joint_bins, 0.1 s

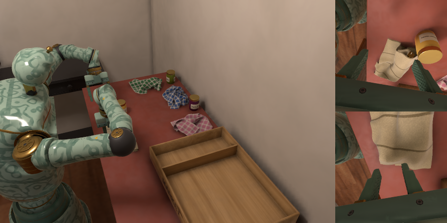R joints 118 27 -90 123 -112 109 -29, 398 -72 92, 1 -1 -100, 100 0 1, 40. L joints 113 70 -81 132 141 -94 3, 400 199 123, 2 -41 -91, 100 3 0, 84. Torso joints 196. Base. Camera 308 -1020 906, 28 75 -60, 93 -36 -1

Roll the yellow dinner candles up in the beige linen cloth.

127 127 127 129 127 127 130 92 131 110 121 128 122 122 146 179 128 128 128 128
